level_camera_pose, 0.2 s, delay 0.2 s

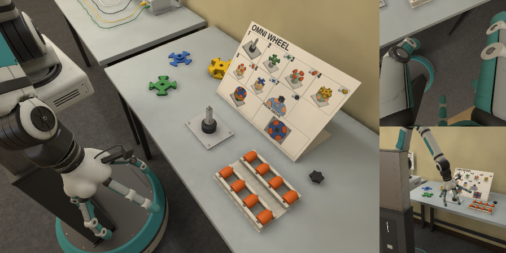R -184 514 225, 34 94 -6, -66 19 -72, 144, tips 0 -80 147, 113 -37 129, 47 65 147, -47 65 147, -113 -37 129. Base. Camera 711, -4 77 63, 100 5 0
R454629306534594494434519428144t500500500i500500500m500500500r500500500l500500500 B500500500

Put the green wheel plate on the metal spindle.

R474624329536593493465507407116t500511500m490486500r510486500
